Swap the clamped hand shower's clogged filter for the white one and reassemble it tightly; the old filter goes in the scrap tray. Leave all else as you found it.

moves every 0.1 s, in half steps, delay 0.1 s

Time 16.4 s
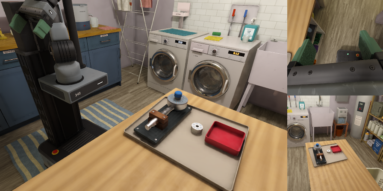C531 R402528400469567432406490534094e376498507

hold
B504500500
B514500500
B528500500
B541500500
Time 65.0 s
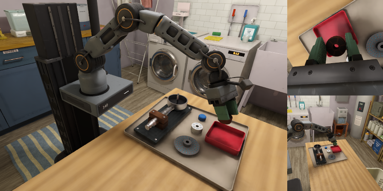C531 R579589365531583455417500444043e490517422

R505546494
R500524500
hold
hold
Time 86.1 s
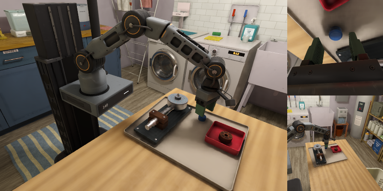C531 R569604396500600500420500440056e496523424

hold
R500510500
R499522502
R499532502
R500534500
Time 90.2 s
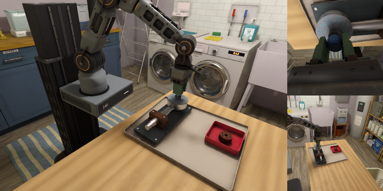C531 R541587408500600500443500418031e472499434

R500506503
R498512506500502500500
R498510506500510500500
R499506502501518498500
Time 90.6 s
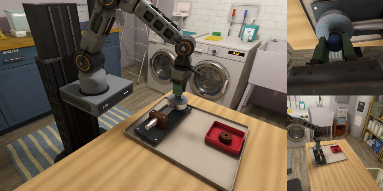C531 R541588408500600500443500418031e472500434

R500506500501526498500
R500508500500532500500
R500510500500534500500
R500508500500532500500
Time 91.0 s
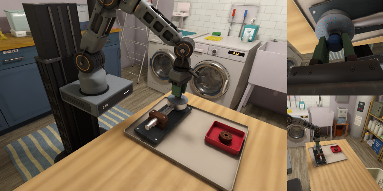C531 R541590409500600501428500430031e472500434

R500506500500524500500
R500504500500516500500
R500504500500510500500
hold
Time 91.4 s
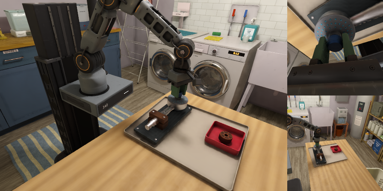C531 R541591409500600500417500444031e473500434

hold
R500504500500544500500
R502504501500592500500
R502504501500608500500
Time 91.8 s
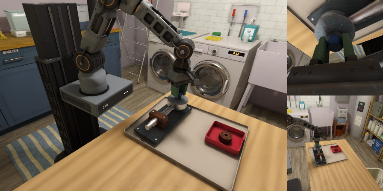C531 R541591409500600500409500458031e473500434

R502504501501610498500
R502504501501610498500
R502504501501610498500
R502504501501610498500
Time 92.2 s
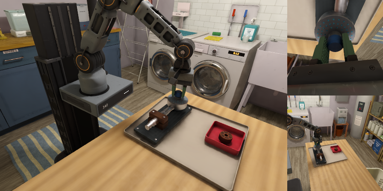C531 R541591409500600500404500529031e473500434

R502504501501610498500
R503504500500610497500
R503504500501610498500
R503504500501610498500
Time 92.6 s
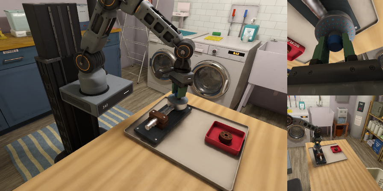C531 R541591409500600500457500590031e473500434

R503504500500610500500
R503504500501610498500
R503506500500608497500
R503506500501610498500
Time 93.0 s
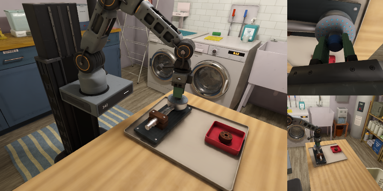C531 R541591409500600500548500588031e473500434

R503506500501610498500
R501506498501610498500
R501506498501610498500
R501506498500610497500
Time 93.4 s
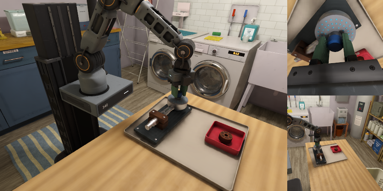C531 R541591409500600500597500524031e473500434

R501506498500610497500
R501506498500610497500
R500506500500610497500
R500506500500610497500
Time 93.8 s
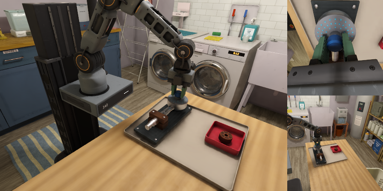C531 R541591409499600500583501444031e473500434

R500506500500610497500
R500506500498610499500
R500506500498602499500
R500506500498564499500
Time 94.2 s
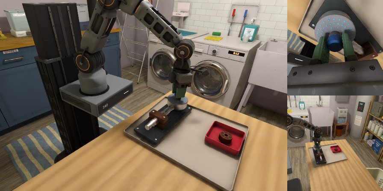C531 R541591409500600501524501403031e473500434

hold
hold
R500504500500500500500
hold
hold
